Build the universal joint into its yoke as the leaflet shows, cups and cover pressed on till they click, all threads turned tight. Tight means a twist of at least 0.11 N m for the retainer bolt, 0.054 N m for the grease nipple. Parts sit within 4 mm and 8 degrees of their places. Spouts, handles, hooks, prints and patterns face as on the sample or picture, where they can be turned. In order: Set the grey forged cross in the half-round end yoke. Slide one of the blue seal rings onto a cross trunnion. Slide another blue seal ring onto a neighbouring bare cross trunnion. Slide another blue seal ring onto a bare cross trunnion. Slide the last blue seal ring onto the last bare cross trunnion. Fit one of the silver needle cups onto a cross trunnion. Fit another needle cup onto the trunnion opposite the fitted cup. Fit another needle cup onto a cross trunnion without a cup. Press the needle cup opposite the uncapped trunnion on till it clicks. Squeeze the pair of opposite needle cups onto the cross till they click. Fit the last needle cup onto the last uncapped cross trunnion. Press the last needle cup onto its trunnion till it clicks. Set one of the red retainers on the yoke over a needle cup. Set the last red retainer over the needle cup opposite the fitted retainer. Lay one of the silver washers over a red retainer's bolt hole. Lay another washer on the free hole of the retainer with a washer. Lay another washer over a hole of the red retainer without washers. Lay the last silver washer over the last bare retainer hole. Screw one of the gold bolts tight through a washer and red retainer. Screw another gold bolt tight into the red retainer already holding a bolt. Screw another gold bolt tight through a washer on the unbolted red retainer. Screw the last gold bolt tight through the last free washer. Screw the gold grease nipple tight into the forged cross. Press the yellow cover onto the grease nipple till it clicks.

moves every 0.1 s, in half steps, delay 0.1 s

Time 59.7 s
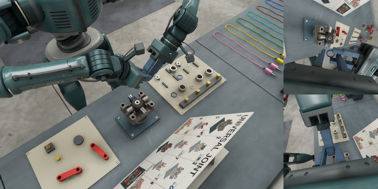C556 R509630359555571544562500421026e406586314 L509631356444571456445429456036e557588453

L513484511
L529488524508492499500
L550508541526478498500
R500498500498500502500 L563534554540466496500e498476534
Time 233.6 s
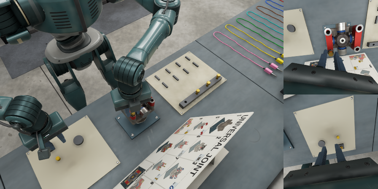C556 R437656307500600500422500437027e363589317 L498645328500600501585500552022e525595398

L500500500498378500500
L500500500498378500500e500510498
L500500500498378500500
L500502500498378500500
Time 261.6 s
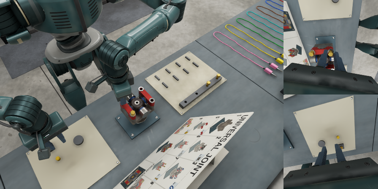C556 R437656307500600500422500437027e363589317 L488644341500600500443500582022e531594402

L500500500498378500500
L500500500498378500500
L500500500498378500500
L500500500498378500500
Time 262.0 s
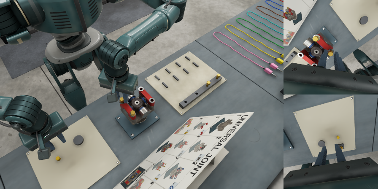C556 R437656307500600500422500437027e363589317 L488644341500600500400500509022e531594402

L500500500498378500500
L500500500498378500500
L500500500498378500500
L500500500498378500500
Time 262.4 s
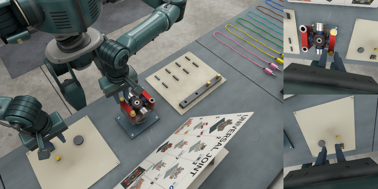C556 R437656307500600500422500437027e363589317 L488644341500600500429500430022e531594402

L500500500498378500500
L500500500498378500500
L500500500498384500500
L500500500500426500500
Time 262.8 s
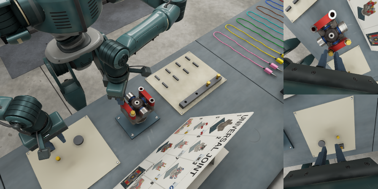C556 R437656307500600500422500437027e363589317 L488644341500600499508499400022e531594402

L500500500500470500489
hold
hold
hold
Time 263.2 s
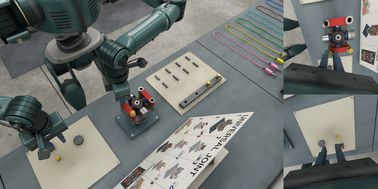C556 R437656307500600500422500437027e363589317 L488644341500600500530499405014e531594402

L500500500500508500500
L500500500502550500500
L500500500502594500500
L500500500502616500500
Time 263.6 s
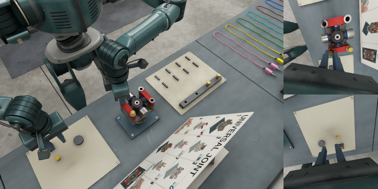C556 R437656307500600500422500437027e363589317 L488644341500600500508500400014e531594402

L500500500502622500500
L500500500502622500500
L500500500502622500500
L500500500502622500500
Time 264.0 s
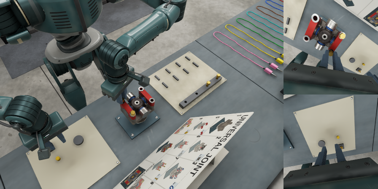C556 R437656307500600500422500437027e363589317 L488644341500600500429500429014e531594402

L500500500502622500500
L500500500502622500500
L500500500502622500500
L500500500504624500500
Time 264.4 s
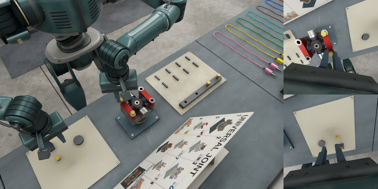C556 R437656307500600500422500437027e363589317 L488644341500600500400500508014e531594402

L500500500504624500500
L500500500502622500500
L498500500502622500500
L498500500502622500500
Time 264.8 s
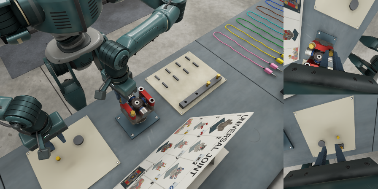C556 R437656307500600500422500437027e363589317 L488644341500600500434500575014e531595402

L498500500502622500500
L498500500502622500500
L500500500504624500500
L500500500504624500500
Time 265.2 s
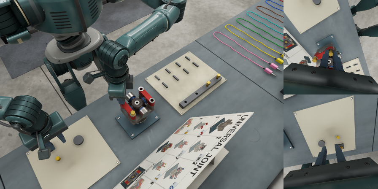C556 R437656307500600500422500437027e363589317 L488644341501600500526500597014e531595402

L500500500504622500500
L500500500502622500500
L500500500502622500500
L500500500504622500500
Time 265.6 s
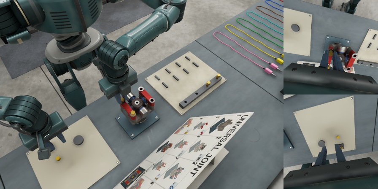C556 R437656307500600500422500437027e363589317 L488645341501600499591500542014e531595402

L500500500504614500500
L500500500502574500500
L500500500500530500500
hold
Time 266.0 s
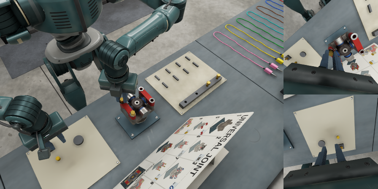C556 R437656307500600500422500437027e363589317 L488645341501600500598499479014e531595402

hold
L500502502500500500510
L500502502500492500508
L500502502500450500500
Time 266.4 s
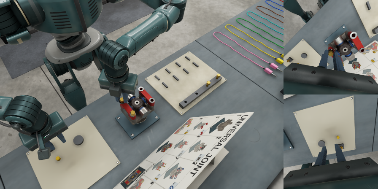C556 R437656307500600500422500437027e363589317 L488645341501600500598499480022e531595402

L500500500500406500500
L500500500498384500500
L500500500498378500500
L500500500498378500500
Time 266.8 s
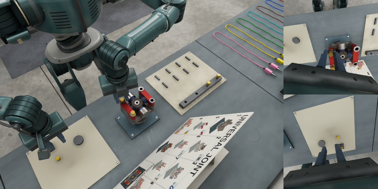C556 R437656307500600500422500437027e363589317 L488645341500600500586500552022e531595402

L500500500498378500500
L500500500498378500500
L500500500498378500500
L500500500498378500500
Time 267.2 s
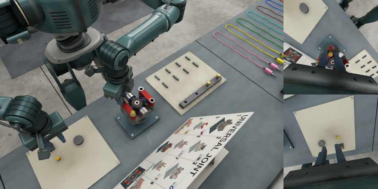C556 R437656307500600500422500437027e363589317 L488645341500600500516500599022e531595402

L500500498498378500500
L500500500498378500500
L500500500498376498500
L500500500498376498500
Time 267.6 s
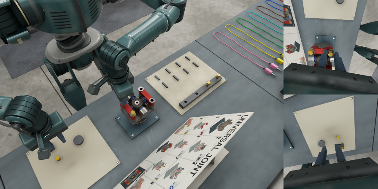C556 R437656307500600500422500437027e363589317 L488645341500600500434500575022e531595402

L500500500498378500500
L500500500496378500500
L500500500498378500500
L500500500498378500500
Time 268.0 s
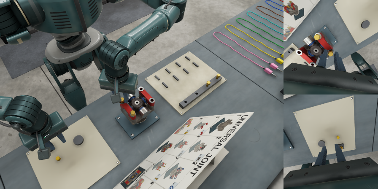C556 R437656307500600500422500437027e363589317 L488645341500600500400500498022e531595402

L500500500498378500500
L502500500498378500500
L500500500498378500500
L500500500498378500500
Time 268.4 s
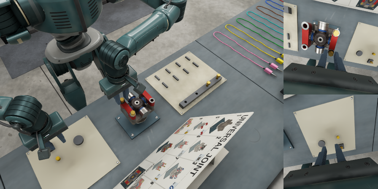C556 R437656307500600500422500437027e363589317 L488645341500600500437500422022e531594402

L500500500498378500500
L500500500498376500500
L500500500498384500500
L500500500500426500500
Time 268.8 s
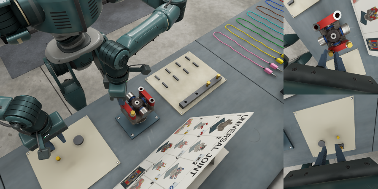C556 R437656307500600500422500437027e363589317 L488645341500600499518499402022e531594402

L500500500500472500489
hold
L500500500500500500500
hold
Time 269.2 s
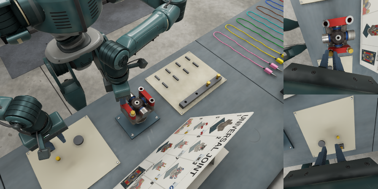C556 R437656307500600500422500437027e363589317 L488645341500600500530500405014e531594402

L500500500500508500500
L500500500502548500497
L500500500502594500497
L500500502502618500500
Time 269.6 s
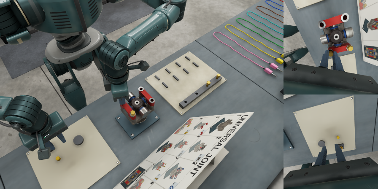C556 R437656307500600500422500437027e363589317 L488645341500600500498500400014e531594402

L500500502502622500500
L500500502502622500500
L500500502502622500500
L500500502504622500500
